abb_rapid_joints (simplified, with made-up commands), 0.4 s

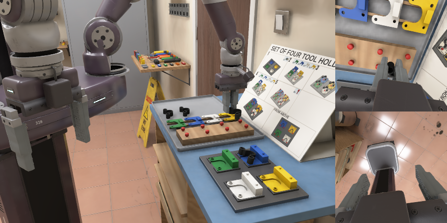R joints -7 -5 23 127 0 35 7, 312 -158 230, 0 0 -100, 0 -100 0, 94. L joints 47 34 25 95 -1 25 94, 330 476 88, 0 1 -100, 65 76 1, 16. Torso joints 783. Base. Camera 706 -377 444, -56 74 -37, 81 59 -4
T_ROB_R: MoveAbsJ [-6.8,-5.1,23.1,126.7,-0.1,35.3,6.9], v10, fine, tool0;
T_ROB_R: g_MoveTo 94.0;
T_ROB_L: MoveAbsJ [46.5,33.6,25.1,95.4,-1.2,25.3,94.3], v10, fine, tool0;
T_ROB_L: g_MoveTo 15.9;
Set_torso [782.7];
Set_base [0.0,0.0,0.0];

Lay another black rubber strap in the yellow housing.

T_ROB_R: MoveAbsJ [-6.7,-5.1,23.1,126.7,0.0,35.3,6.7], v10, fine, tool0;
T_ROB_L: MoveAbsJ [31.9,34.2,24.8,94.4,0.3,26.3,107.7], v300, fine, tool0;
T_ROB_L: g_MoveTo 15.6;
